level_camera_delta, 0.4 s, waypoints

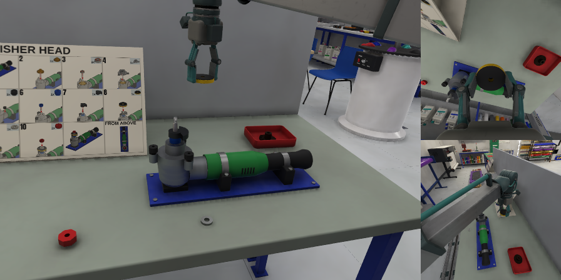R -8 181 745, 0 100 0, 79 0 61, 55. Base. Camera 403, 3 44 90, 100 -7 0

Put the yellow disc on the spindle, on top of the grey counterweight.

R453504327500500500497 B500500500
